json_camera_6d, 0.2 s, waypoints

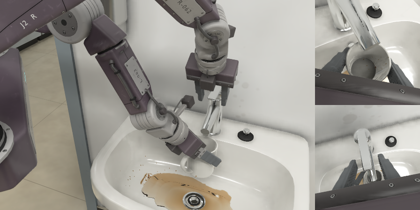R 145 -20 807, 17 50 85, 92 22 -31, 50. L 135 130 857, 59 42 69, 49 49 -72, 79. Camera 1422, 0 -83 -55
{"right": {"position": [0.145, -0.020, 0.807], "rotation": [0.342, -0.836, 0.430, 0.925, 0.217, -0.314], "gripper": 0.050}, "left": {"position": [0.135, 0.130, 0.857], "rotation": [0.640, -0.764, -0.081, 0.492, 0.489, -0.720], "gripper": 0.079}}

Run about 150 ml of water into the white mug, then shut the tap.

{"right": {"position": [0.147, -0.017, 0.813], "rotation": [0.340, -0.839, 0.425, 0.925, 0.215, -0.314], "gripper": 0.050}, "left": {"position": [0.139, 0.124, 0.863], "rotation": [0.635, -0.768, -0.084, 0.492, 0.486, -0.722], "gripper": 0.069}}
